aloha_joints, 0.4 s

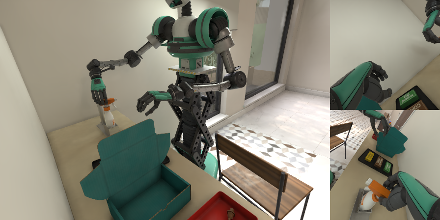R joints 49 26 -41 68 75 -74 -51, 553 -122 213, -3 1 -100, 31 95 0, 19, tips 16 29 124, 21 63 125, 4 63 125, -13 62 122, -28 61 109. L joints -15 22 -1 116 40 -18 -19, 495 210 241, 68 -19 -71, -68 20 -71, 30, tips 15 -24 125, 21 -69 125, 4 -69 125, -13 -69 121, -27 -71 109. Torso joints 426. Base. Camera 847 852 571, -54 -73 -42, -78 62 -7
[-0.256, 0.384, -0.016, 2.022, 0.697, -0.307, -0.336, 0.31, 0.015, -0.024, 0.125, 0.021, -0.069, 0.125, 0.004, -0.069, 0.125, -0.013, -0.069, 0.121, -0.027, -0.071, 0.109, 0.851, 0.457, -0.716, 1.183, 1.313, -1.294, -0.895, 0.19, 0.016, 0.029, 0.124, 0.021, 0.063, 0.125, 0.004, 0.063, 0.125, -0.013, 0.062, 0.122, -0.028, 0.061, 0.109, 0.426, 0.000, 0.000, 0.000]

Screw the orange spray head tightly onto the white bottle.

[-0.256, 0.384, -0.017, 2.019, 0.697, -0.305, -0.337, 0.31, 0.015, -0.024, 0.125, 0.021, -0.069, 0.125, 0.004, -0.069, 0.125, -0.013, -0.070, 0.122, -0.027, -0.072, 0.109, 0.621, 0.499, -0.668, 1.608, 0.591, -1.187, 0.313, 0.04, 0.017, 0.051, 0.117, 0.020, 0.051, 0.121, 0.004, 0.057, 0.123, -0.012, 0.057, 0.120, -0.028, 0.059, 0.109, 0.427, 0.000, 0.000, 0.000]
